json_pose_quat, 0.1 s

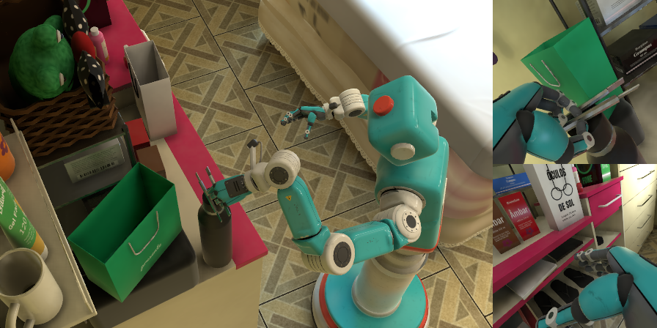R 359 -111 811, 37 86 -36, 91 -41 -3, 63, tips 10 -8 81, 14 69 82, 3 70 83, -8 70 80, -19 69 68. L 446 261 1043, 45 -13 -89, -69 -68 -25, 1, tips 11 -21 71, 12 -35 73, 4 -29 45, -6 -27 39, -14 -27 36. Camera 223 835 2095, 15 -52 -84, -96 -29 1
{"right": {"position": [0.359, -0.111, 0.811], "rotation": [0.319, -0.697, -0.439, -0.468], "gripper": 0.063, "thumb": [0.010, -0.008, 0.081], "index": [0.014, 0.069, 0.082], "middle": [0.003, 0.070, 0.083], "ring": [-0.008, 0.070, 0.080], "little": [-0.019, 0.069, 0.068]}, "left": {"position": [0.446, 0.261, 1.043], "rotation": [0.033, -0.886, 0.396, -0.237], "gripper": 0.001, "thumb": [0.011, -0.021, 0.071], "index": [0.012, -0.035, 0.073], "middle": [0.004, -0.029, 0.045], "ring": [-0.006, -0.027, 0.039], "little": [-0.014, -0.027, 0.036]}}

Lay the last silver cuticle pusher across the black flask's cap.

{"left": {"position": [0.447, 0.261, 1.040], "gripper": 0.000, "thumb": [0.011, -0.024, 0.070], "index": [0.012, -0.033, 0.071], "ring": [-0.006, -0.027, 0.040]}}
